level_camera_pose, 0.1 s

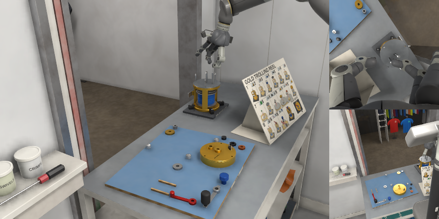R 210 457 1511, -27 96 -2, -28 -6 96, 36, tips 0 -31 158, 30 125 157, 0 29 160, -30 125 157. Base. Camera 1522, -2 41 91, 100 4 0
R553614628473596498472494596036t500500500i500500500m500500500r500500500 B500500500

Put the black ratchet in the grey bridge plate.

R548616614481598499475496597037m500501500
